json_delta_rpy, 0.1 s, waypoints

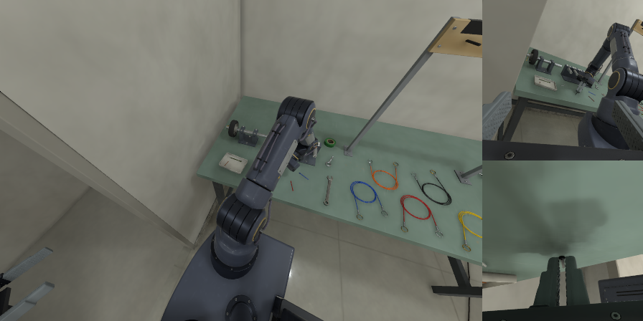R 30 -535 823, 43 64 -64, -83 56 0, 6. L 406 90 1082, -25 -97 -7, -91 21 35, 110. Camera 2 -69 1509, 25 -55 -80, -91 -41 0

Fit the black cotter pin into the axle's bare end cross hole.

{"right": {"position": {"x": 20.3, "y": -23.0, "z": 41.3}, "rotation": {"roll": -11.4, "pitch": 3.5, "yaw": 0.3}, "grip": 0.03}, "left": {"position": {"x": 0.1, "y": 0.2, "z": -0.1}, "rotation": {"roll": -0.1, "pitch": 0.0, "yaw": 0.0}}}
